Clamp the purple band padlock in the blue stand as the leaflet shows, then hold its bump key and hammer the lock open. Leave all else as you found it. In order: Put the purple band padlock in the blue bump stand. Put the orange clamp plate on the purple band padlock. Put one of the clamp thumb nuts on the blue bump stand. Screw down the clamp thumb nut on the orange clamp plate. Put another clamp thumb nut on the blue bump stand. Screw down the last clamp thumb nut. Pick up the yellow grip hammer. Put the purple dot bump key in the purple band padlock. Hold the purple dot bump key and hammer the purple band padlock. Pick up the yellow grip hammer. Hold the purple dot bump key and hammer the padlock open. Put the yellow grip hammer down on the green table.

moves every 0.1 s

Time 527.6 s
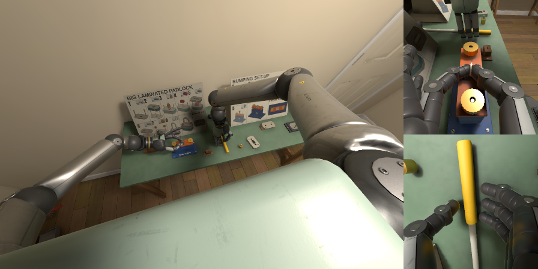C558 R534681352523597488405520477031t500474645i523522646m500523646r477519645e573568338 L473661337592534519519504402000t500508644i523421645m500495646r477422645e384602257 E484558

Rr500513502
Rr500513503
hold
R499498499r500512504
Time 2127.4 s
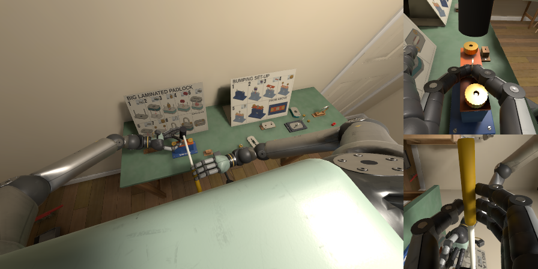C558 R495643290407501464502400493011t500483645i523513646m500513647r477512646e620585302 L471661338595529515515502401000t500509644i523423645m500496646r477411640e383595263 E484558

R501500498
R501499498501500500500
L499499500500502500500
L499499501500506500500
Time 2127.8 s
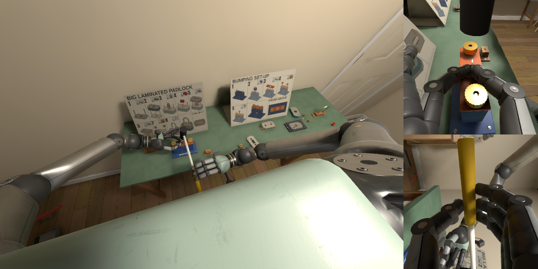C558 R495642290407501464502400492011t500483645i523513646m500513647r477512646e619585303 L471661338595529513513502401000t500509644i523423645m500495646r477411640e383595264 E484558

L499499501500507500500
hold
hold
hold
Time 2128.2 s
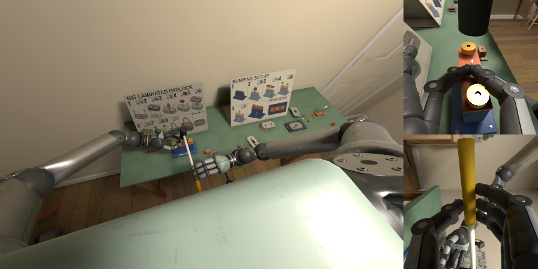C558 R495643290407501464502400492011t500483645i523513646m500513647r477512646e619585303 L471661338595529509509502400000t500509644i523423645m500495646r477411640e384594267 E484558

L499499498501493500500
L499499497500486500500
L499499497500490500500
L499499498500496499500
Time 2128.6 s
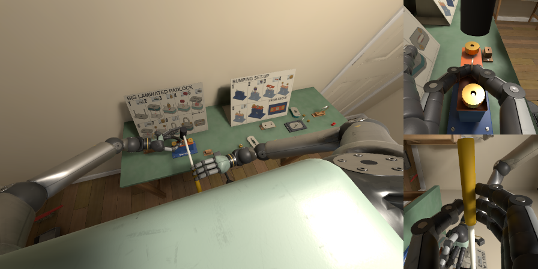C558 R495642290407501464502400492011t500483645i523513646m500513647r477512646e620585303 L471661338593529522522503402000t500509644i523423645m500495646r477411640e381597259 E484558

R500500500
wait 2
Lt500491496m500511495
Lt500501500m500501500
Lm500499500
hold
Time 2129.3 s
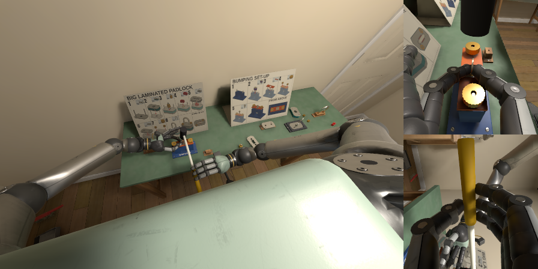C558 R495643290407501464502400492011t500483645i523513646m500513647r477512646e619585303 L471661338593529522522502403000t500511645i523423645m500494647r477411640e381597258 E484558

Lt500500499m500499499
Lt500501499
Lt500504500i500498499m500495500r500499499
Lt500506500i500487493m500493500r500493495
Lt500506500i500486492r500490492
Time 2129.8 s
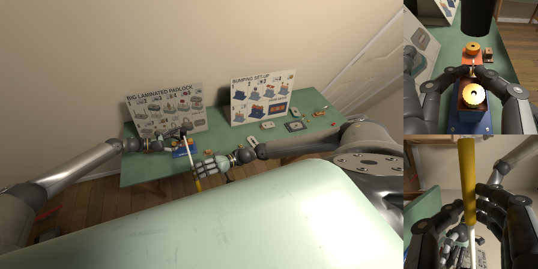C558 R495643290407501464502400492011t500483645i523513646m500513647r477512646e619585303 L471661338593529522522502403007t500514645i523419644m500490646r477409639e381597258 E484558

Lt500503500i500486492
L500499497501496500500t500500501i500487491
L501499496501490500500t500499500i500489492r500497497
L501500495500489500500i500493494
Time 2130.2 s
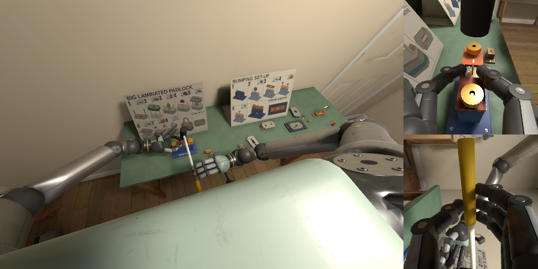C558 R495643290407501464502400493011t500483645i523513646m500513647r477512646e619585302 L471661337592529528529503404012t500517645i523402633m500486646r477405636e380598254 E484558

L499499497t500499500
Li500498498
Lr500495496
hold
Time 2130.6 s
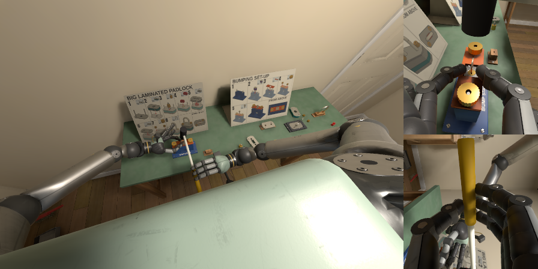C558 R495643290407501464502400492011t500483645i523513646m500513647r477512646e619585303 L471661337590529533534503406012t500516645i523398629m500486646r477406636e379599251 E484558

hold
L503497498500500501500r500496497
L505496497500500503500r500496497
Lr500496497
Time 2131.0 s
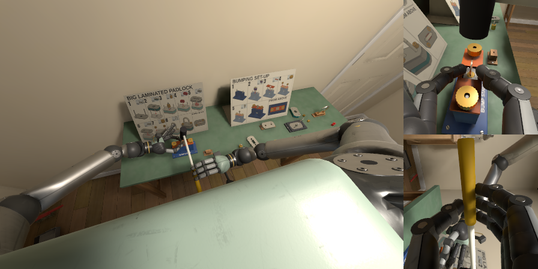C558 R495643290407501464502400492011t500483645i523513646m500513647r477512646e619585303 L472661337589530533534503406012t500516645i523398629m500486646r477401633e379599251 E484558

L501498499r500496496
Lr500497497
hold
hold
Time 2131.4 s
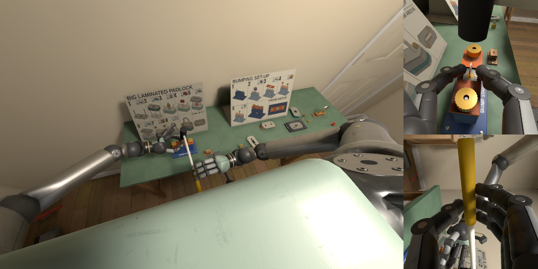C558 R495643290407501464502400492011t500483645i523513646m500513647r477512646e619585303 L472660337589531533533503406012t500516645i523398629m500486646r477397629e379599251 E484558

hold
hold
L501500499
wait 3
L499499499
L498498499
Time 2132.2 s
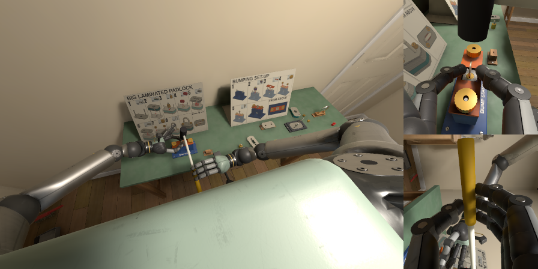C558 R495643290407501464502400492011t500483645i523513646m500513647r477512646e619585303 L472660337589531533533503406012t500516645i523398629m500486646r477397629e379599251 E484558

hold
L500499499500500499500
hold
hold
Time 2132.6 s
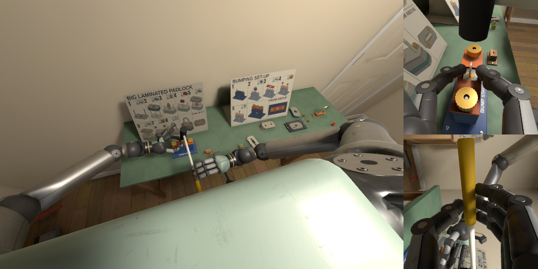C558 R495643290407501464502400492011t500483645i523513646m500513647r477512646e619585303 L472660337589530533533503406012t500516645i523398629m500486646r477397629e379599251 E484558

Lt500498500m500501500
Lt500495500m500504500
hold
Lt500495500m500504500
Lt500495500m500504500
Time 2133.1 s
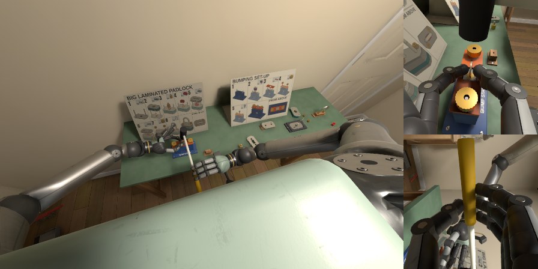C558 R495643290407501464502400492011t500483645i523513646m500513647r477512646e619585303 L472660337589530533534503406004t500512645i523398629m500490646r477397629e379599251 E484558

Lt500495500m500504500
Lt500495500m500504500
Lt500496499m500505498
Lt500489494i500505504m500518491r500505504
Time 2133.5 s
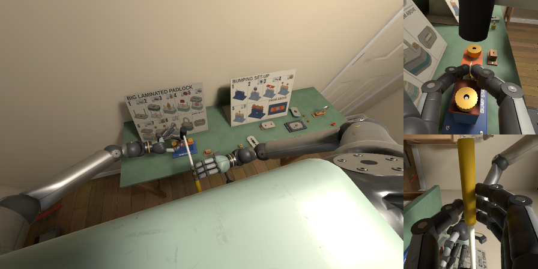C558 R495643290407501464502400492011t500483645i523513646m500513647r477512646e619585303 L472660337589530533534503406000t500508646i523398629m500492647r477397629e379599251 E484558

Lt500481489i500506505m500529482r500506505
Lt500479487i500506505m500531479r500506505
Li500506505m500532479r500506505
Lt500479488i500506505r500506505
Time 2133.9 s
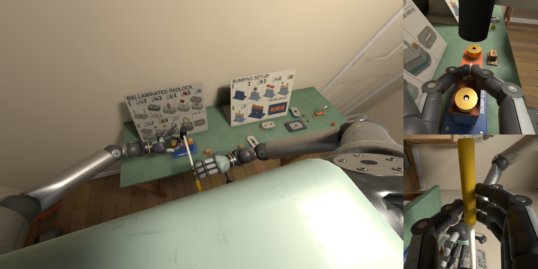C558 R495643290407501464502400492011t500483645i523513646m500513647r477512646e619585303 L472660337589530533533503406000t500507644i523404635m500494646r477404635e379599251 E484558

Li500507505r500507505
Li500507504r500507504
L499499499i500506504r500507504
L498499499i500506504r500507504
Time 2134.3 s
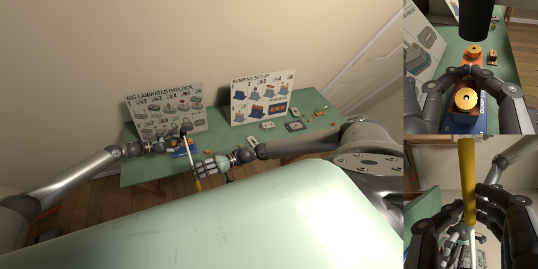C558 R495643290407501464502400492011t500483645i523513646m500513647r477512646e619585303 L472660337589530533533503406000t500507644i523412640m500494646r477413640e379599251 E484558

Li500506503r500507504
Li500503501r500506503
hold
Li500503501r500503501
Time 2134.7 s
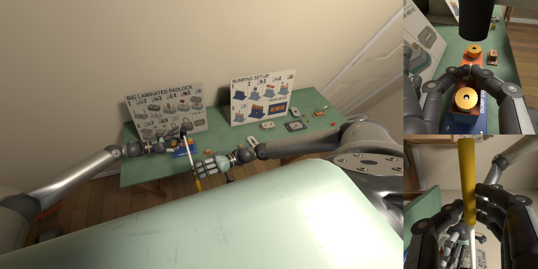C558 R495643290407501464502400492011t500483645i523513646m500513647r477512646e619585303 L472660337590530533533503406000t500507644i523417643m500494646r477420644e379599251 E484558

Li500505502r500503501
hold
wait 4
L499501499
L499503499
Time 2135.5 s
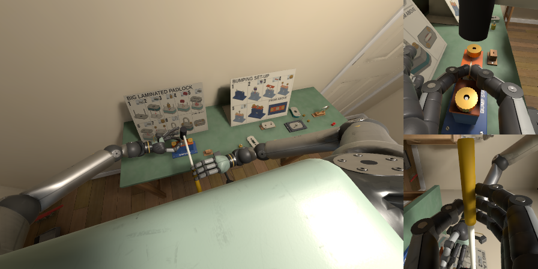C558 R495643290407501464502400492011t500483645i523513646m500513647r477512646e619585303 L472660337590530533533503406000t500507644i523422645m500494646r477423645e379599251 E484558

L499504499
L499506499
hold
hold
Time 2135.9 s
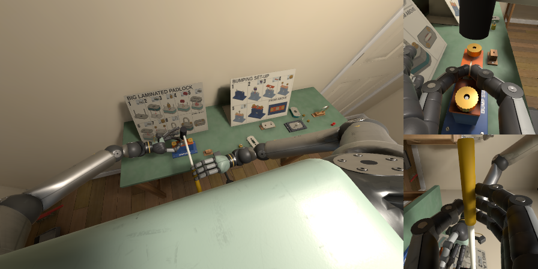C558 R495643291407501464502400492011t500483645i523513646m500513647r477512646e619585303 L472661338590530533533503406000t500507644i523422645m500494646r477423645e379600252 E484558

L498502499
L498499499
hold
hold
